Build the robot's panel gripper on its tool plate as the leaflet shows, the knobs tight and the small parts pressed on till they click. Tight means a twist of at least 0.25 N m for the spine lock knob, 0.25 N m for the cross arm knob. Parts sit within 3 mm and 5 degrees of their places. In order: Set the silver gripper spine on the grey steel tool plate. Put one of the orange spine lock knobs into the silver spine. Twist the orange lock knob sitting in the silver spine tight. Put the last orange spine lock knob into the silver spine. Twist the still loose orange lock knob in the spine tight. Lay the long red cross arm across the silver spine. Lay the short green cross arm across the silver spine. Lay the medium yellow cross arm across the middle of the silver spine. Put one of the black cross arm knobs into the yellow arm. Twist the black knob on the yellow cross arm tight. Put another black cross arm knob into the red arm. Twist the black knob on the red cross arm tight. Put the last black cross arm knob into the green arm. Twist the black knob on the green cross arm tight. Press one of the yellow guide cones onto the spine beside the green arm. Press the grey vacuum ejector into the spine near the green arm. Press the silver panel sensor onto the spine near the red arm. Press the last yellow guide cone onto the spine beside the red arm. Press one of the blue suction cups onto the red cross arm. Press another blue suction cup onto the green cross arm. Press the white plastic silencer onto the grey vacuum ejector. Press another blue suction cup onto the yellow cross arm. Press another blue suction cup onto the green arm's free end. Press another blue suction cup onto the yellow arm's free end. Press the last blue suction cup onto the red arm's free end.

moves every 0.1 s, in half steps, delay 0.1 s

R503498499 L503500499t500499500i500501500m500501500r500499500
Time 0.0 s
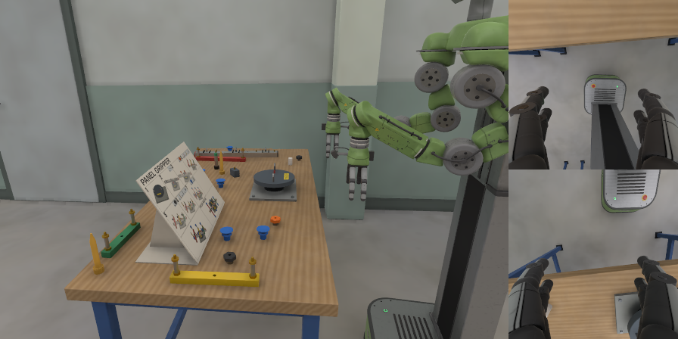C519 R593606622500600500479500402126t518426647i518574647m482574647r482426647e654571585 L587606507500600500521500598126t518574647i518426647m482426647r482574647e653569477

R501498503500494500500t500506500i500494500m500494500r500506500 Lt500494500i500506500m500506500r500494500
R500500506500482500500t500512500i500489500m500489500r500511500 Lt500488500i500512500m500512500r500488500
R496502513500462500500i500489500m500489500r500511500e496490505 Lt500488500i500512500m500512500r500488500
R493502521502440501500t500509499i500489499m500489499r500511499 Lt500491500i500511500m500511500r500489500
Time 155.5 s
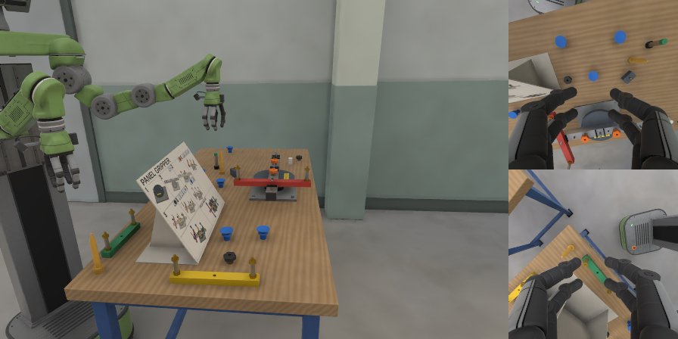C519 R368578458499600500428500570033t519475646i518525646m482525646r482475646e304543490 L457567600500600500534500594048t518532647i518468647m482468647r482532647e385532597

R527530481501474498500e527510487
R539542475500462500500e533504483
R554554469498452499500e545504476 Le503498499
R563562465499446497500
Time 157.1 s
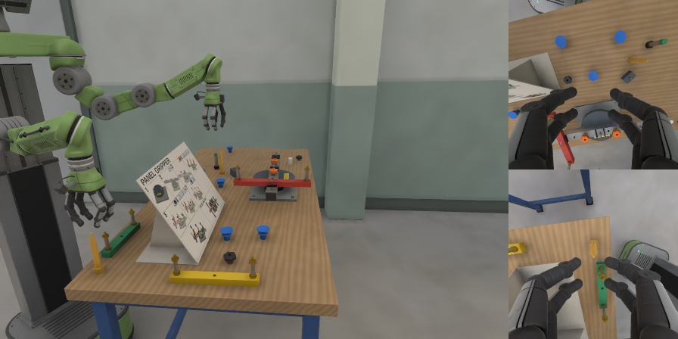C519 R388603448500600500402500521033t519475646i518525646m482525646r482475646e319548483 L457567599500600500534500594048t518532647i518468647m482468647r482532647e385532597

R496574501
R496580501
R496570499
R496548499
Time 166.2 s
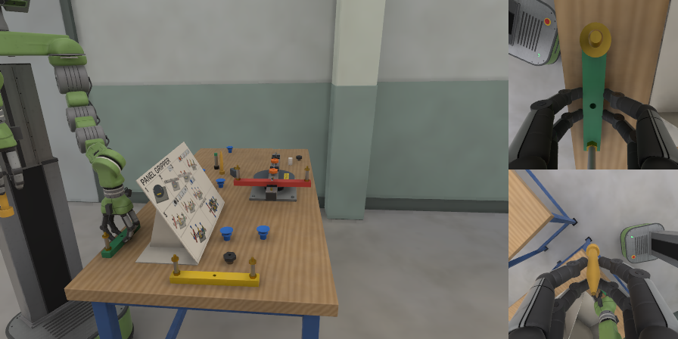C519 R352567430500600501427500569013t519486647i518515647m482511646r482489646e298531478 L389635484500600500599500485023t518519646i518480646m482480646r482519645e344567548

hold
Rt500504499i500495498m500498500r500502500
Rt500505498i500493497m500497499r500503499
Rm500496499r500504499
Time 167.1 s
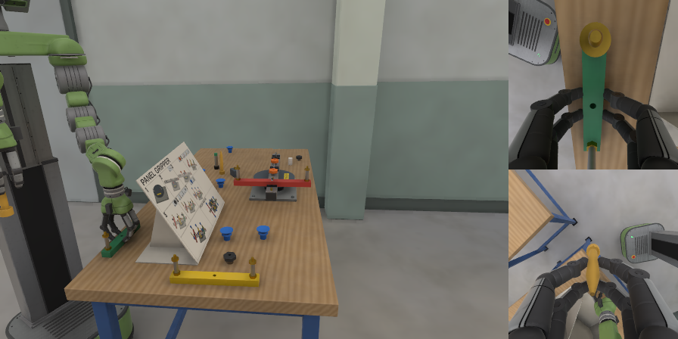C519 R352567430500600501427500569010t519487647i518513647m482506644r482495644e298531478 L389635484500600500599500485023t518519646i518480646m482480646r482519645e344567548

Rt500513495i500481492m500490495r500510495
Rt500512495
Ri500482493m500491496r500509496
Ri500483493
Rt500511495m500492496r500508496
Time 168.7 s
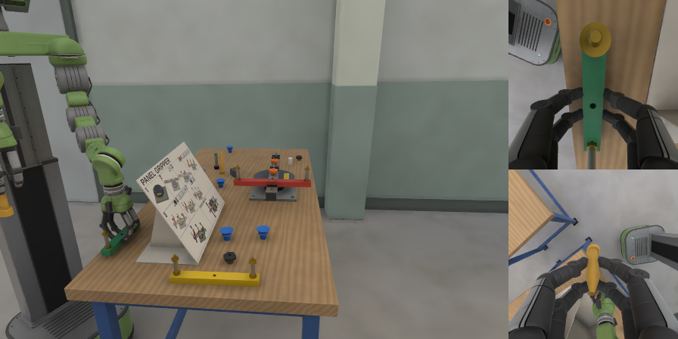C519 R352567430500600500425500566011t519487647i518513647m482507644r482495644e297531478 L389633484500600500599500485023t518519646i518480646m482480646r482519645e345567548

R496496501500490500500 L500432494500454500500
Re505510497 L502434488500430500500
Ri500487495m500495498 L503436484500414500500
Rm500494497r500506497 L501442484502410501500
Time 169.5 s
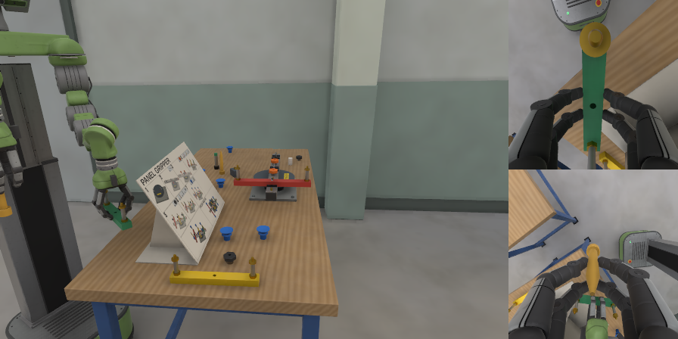C519 R352566429500600500420500560011t519487647i518513647m482506644r482494644e297530478 L388608479500600499564501577023t518519646i518480646m482480646r482519645e346559543

Ri500485494r500507497 L451450495500408500500
L447450496500408500500
L449454497502416501500
L453460498502428501500
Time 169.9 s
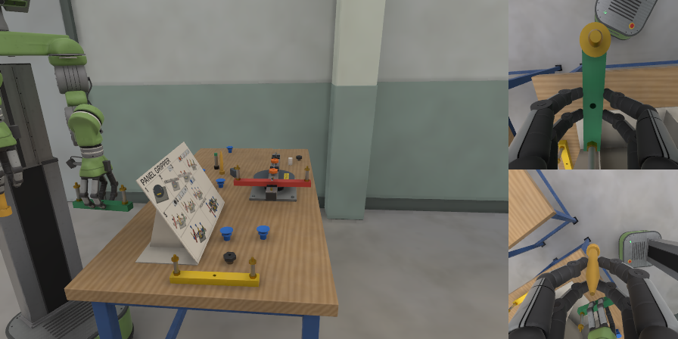C519 R352566429500600500420500560011t519487647i518513647m482506644r482494644e297530478 L380600477501600499512501599023t518519646i518480646m482480646r482519645e342559542

L465470499499448502500
L476480503499466502500
L488488505500484500500
L495494503500494500500
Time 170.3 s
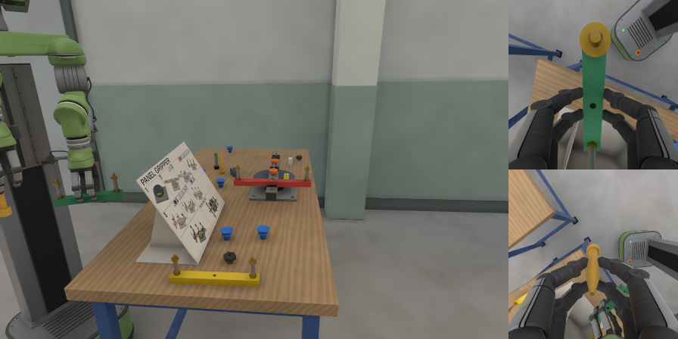C519 R352566429500600500420500560011t519487647i518513647m482506644r482494644e297530478 L372594476500600499472501596023t518519646i518480646m482480646r482519645e339558542

hold
Le501468503
hold
hold
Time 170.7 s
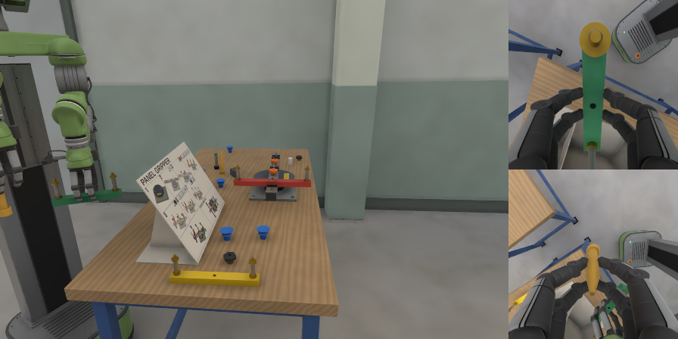C519 R352566429500600500420500560011t519487647i518513647m482506644r482494644e297530478 L372593476500600499469501595023t518519646i518480646m482480646r482519645e339558542

L498496506
hold
Le501470504
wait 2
R499494504 L499494504
R499482504e503488499 L499482504e503482497
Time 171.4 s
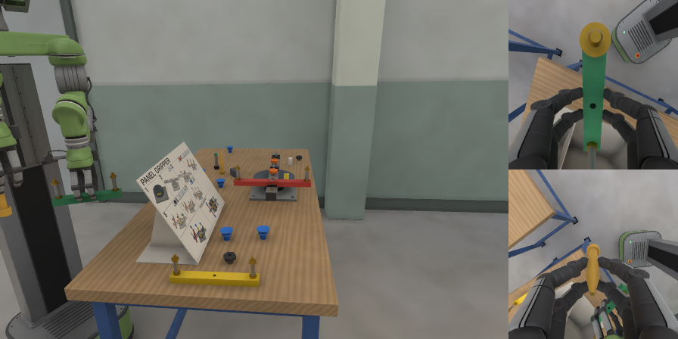C519 R352566429500600500420500560011t519487647i518513647m482506644r482494644e297530478 L372594476500600499469501595023t518519646i518480646m482480646r482519645e339558542

R498464506e503470499 L499464504e503464497
R498450506e503454499 L499446504e503450497
R498442506e503446497 L498440506e504444495
R499442504e503448497 L498442506e504446495
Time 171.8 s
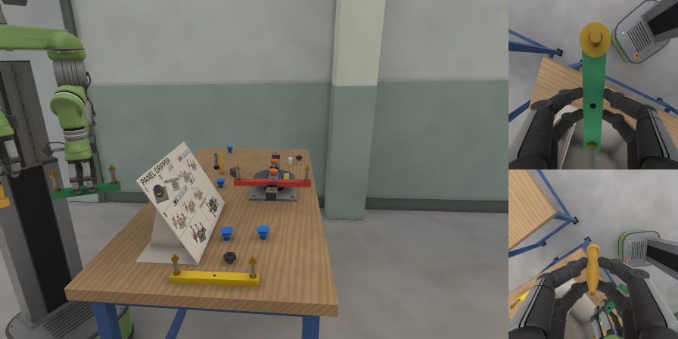C519 R352559429500600500420500560011t519487647i518513647m482506644r482494644e297525478 L372586476500600499469501595023t518519646i518480646m482480646r482519645e339552542

R499448504e503452497 L499448504e503450497
R499454504e503458497 L499452504e503454497
R499464504e503466499 L499462504e503462497
R499480504e501482498 Le501478498
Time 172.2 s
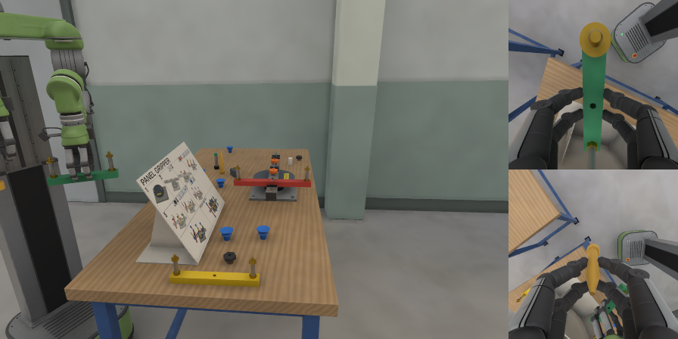C519 R352549429500600500420500560011t519487647i518513647m482506644r482494644e298514478 L372576476500600499469501595023t518519646i518480646m482480646r482519645e339541542

hold
hold
Lr500466482
Re503500497 Le503496497
hold
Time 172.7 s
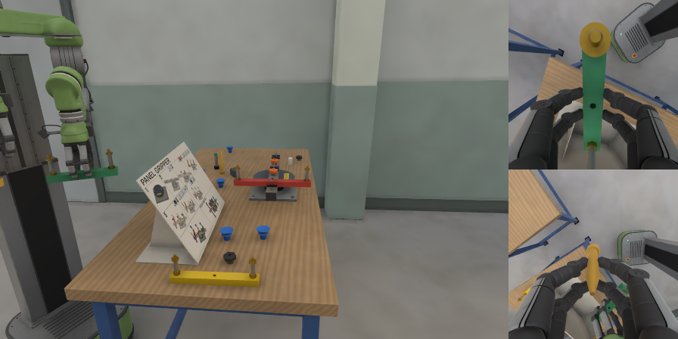C519 R352548429500600500420500560011t519487647i518513647m482506644r482494644e297512478 L372575476500600500469501595023t518519646i518480646m482480646r482519645e339539542

hold
hold
B499501500
B497504499
B494508497
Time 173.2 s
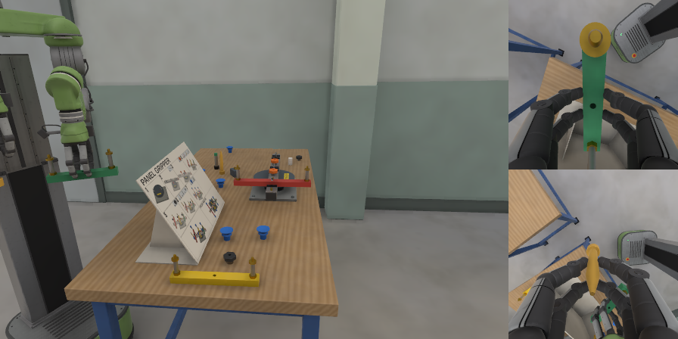C519 R352548429500600500420500560011t519487647i518513647m482506644r482494644e297512478 L372575476500600499469501595023t518519646i518480646m482480646r482519645e339539542

L500494506500500500500 B492513495
B489517494
B487520494
B484523493
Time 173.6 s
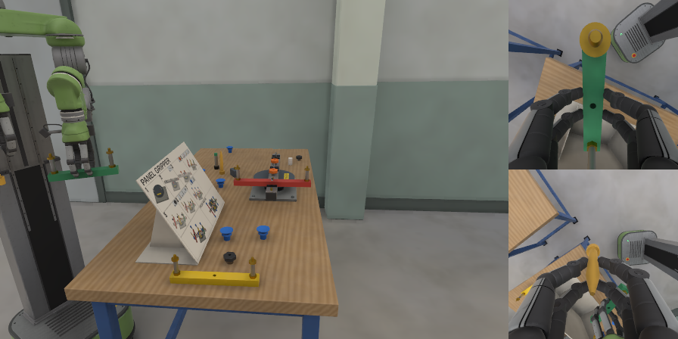C519 R350548434500600500421500561011t519487647i518513647m482506644r482494644e296512484 L371575480500600500471500596023t518519646i518480646m482480646r482519645e339539547

B482527491
L497496503 B479531489
B477534488
B475537488
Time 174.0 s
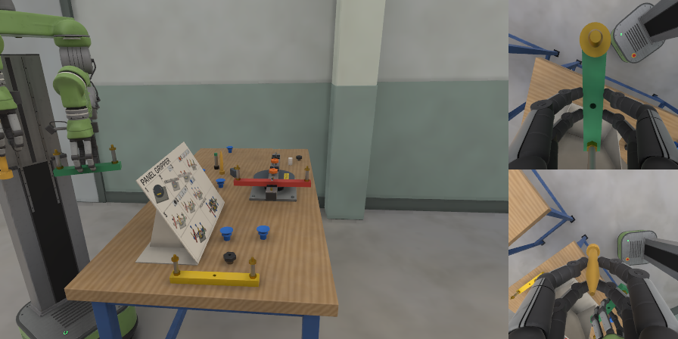C519 R347548445500600500423500563011t519487647i518513647m482506644r482494644e294512496 L369575491500600500473500596023t518519646i518480646m482480646r482519645e338539558

B473540487
B471543486
B469546484
B467549483
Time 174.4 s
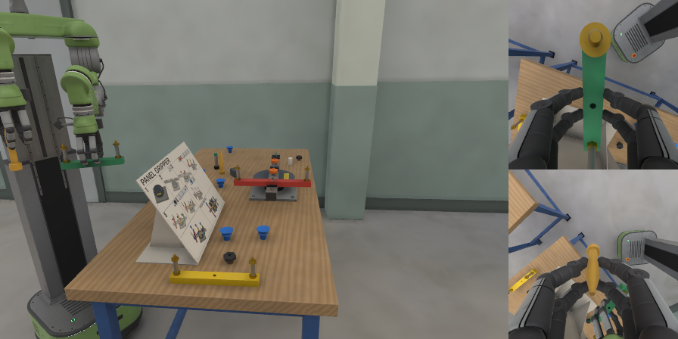C519 R342548462500600500425500566011t519487647i518513647m482506644r482494644e291512514 L365575507500600500477500597023t518519646i518480646m482480646r482519645e337539575

B465552483
B464554482
B463556481
B461558480
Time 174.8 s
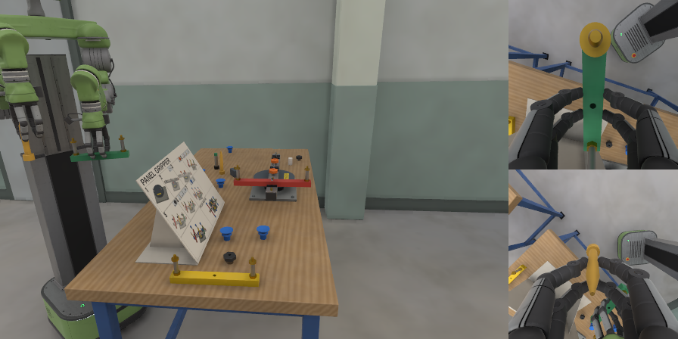C519 R337548483500600500428500570011t519487647i518513647m482506644r482494644e289512538 L362575528500600500481500598023t518519646i518480646m482480646r482519645e338539597

B460560481
R499498504 B459562480
B459563479
B457564478
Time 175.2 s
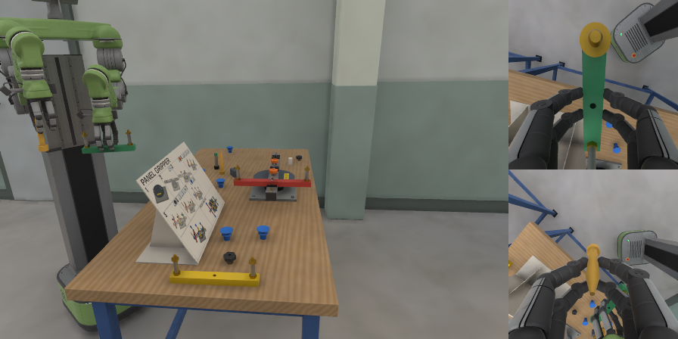C519 R332548509500600500432500574011t519487647i518513647m482506644r482494644e287512567 L360575552500600500487500599023t518519646i518480646m482480646r482519645e339539622

B456566478
B457566478
B457567478
B456567478
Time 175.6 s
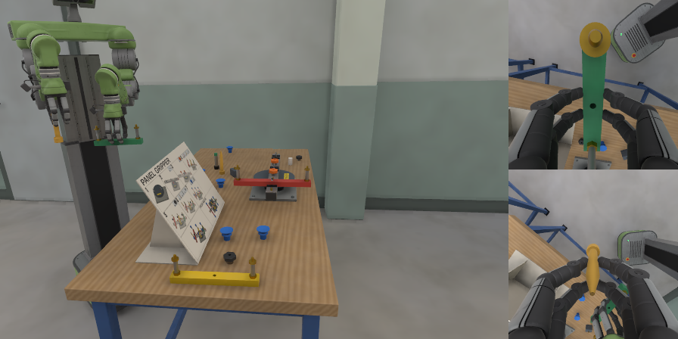C519 R328548537500600500437500578011t519487647i518513647m482506644r482494644e287512598 L359575578500600500493500600023t518519646i518480646m482480646r482519645e343539650

B455566478
B456566478
B456567477
B457566478
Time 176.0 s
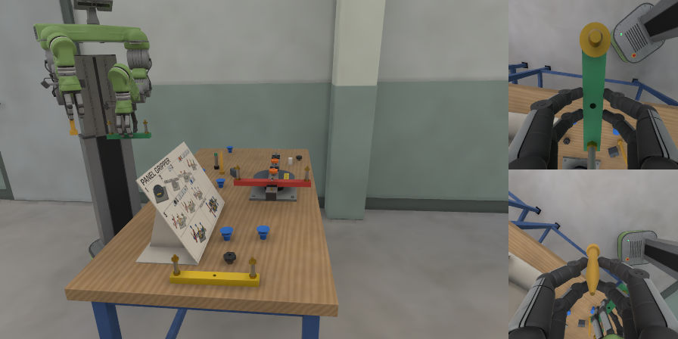C519 R327548567500600500442500582011t519487647i518513647m482506644r482494644e289512629 L360575605500600500499500600023t518519646i518480646m482480646r482519645e348539678

B457565478
B457564479
B458562479
B460561480
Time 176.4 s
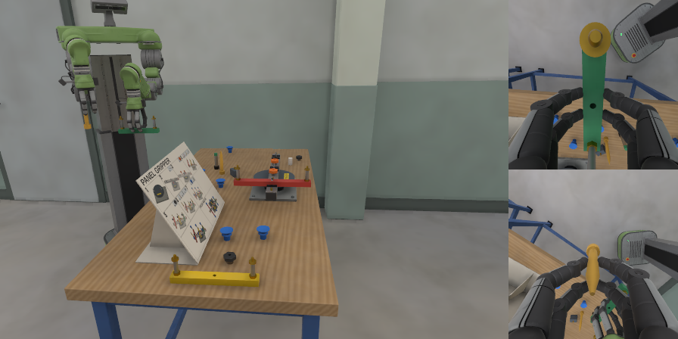C519 R327548599500600500448500586011t519487647i518513647m482506644r482494644e294512667 L363575635500600500507500600023t518519646i518480646m482480646r482519645e357539711

B461560480
B462558481
B463555481
B464553482
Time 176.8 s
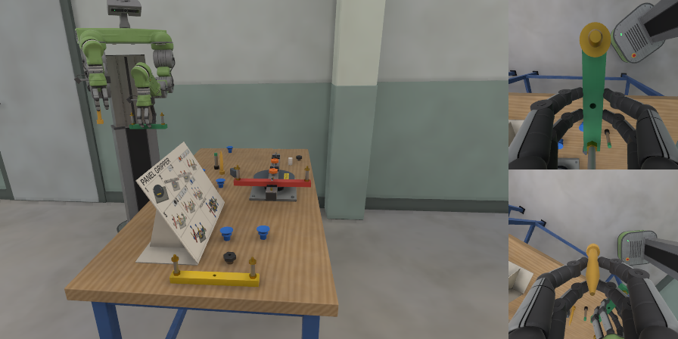C519 R329548625500600500453500588011t519487647i518513647m482506644r482494644e300512694 L367575659500600500512500599023t518519646i518480646m482480646r482519645e365539735

B466551483
B468548484
B469546485
B471543486
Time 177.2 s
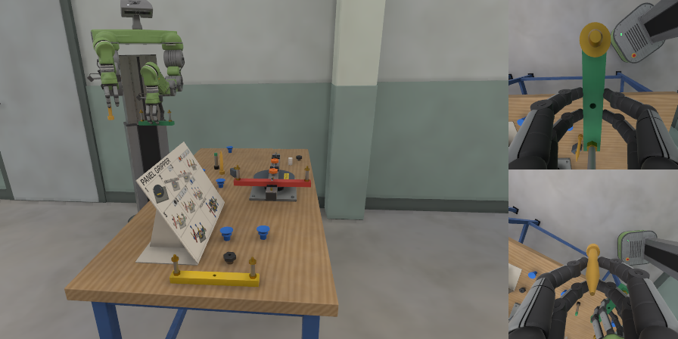C519 R331547644500600500457500590011t519487647i518513647m482506644r482494644e305512712 L370575677500600500516500599023t518519646i518480646m482480646r482519645e371539750

B474540487
B476536488
B478533489
B480529490
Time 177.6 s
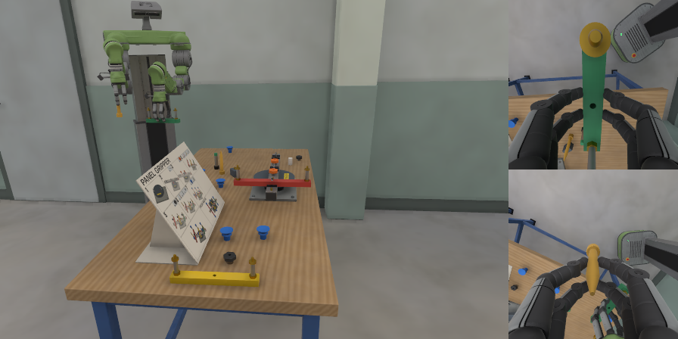C519 R334547662500600500460500592011t519487647i518513647m482506644r482494644e310512730 L375575693500600499520500598023t518519646i518480646m482480646r482519645e378539765

B482526491
B484523492
B487519493
B490515495
